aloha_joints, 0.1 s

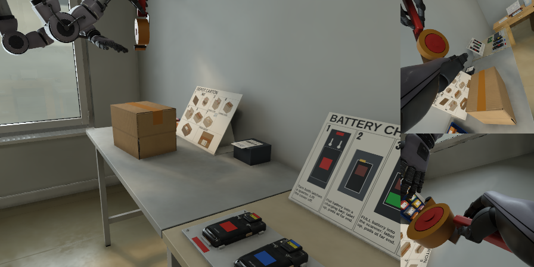R joints 25 -6 112 -151 82 109, 572 -47 624, 68 -2 -74, 29 93 24, 16, tips 19 28 124, 22 60 125, 5 58 124, -11 48 117, -26 35 97. L joints 5 -4 114 43 -91 -53, 457 105 404, 11 -25 -96, -40 87 -27, 29, tips 56 -104 74, 30 -143 97, 5 -153 102, -20 -145 97, -44 -123 85. Torso joints 797. Base. Camera -8 -1278 434, 57 78 -26, 81 -59 1
[0.092, -0.061, 1.989, 0.752, -1.592, -0.932, 0.30, 0.056, -0.104, 0.074, 0.030, -0.143, 0.097, 0.005, -0.153, 0.102, -0.020, -0.145, 0.097, -0.044, -0.123, 0.085, 0.436, -0.098, 1.957, -2.642, 1.428, 1.895, 0.17, 0.019, 0.028, 0.124, 0.022, 0.060, 0.125, 0.005, 0.058, 0.124, -0.011, 0.048, 0.117, -0.026, 0.035, 0.097, 0.797, 0.000, 0.000, 0.000]

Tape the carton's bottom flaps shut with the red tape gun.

[0.092, -0.058, 1.989, 0.756, -1.590, -0.930, 0.30, 0.056, -0.104, 0.074, 0.030, -0.143, 0.097, 0.005, -0.153, 0.102, -0.020, -0.145, 0.097, -0.044, -0.124, 0.084, 0.439, -0.101, 1.958, -2.646, 1.430, 1.896, 0.01, 0.019, 0.062, 0.110, 0.020, 0.043, 0.118, 0.005, 0.052, 0.121, -0.011, 0.045, 0.115, -0.025, 0.032, 0.095, 0.797, 0.010, 0.048, -0.098]
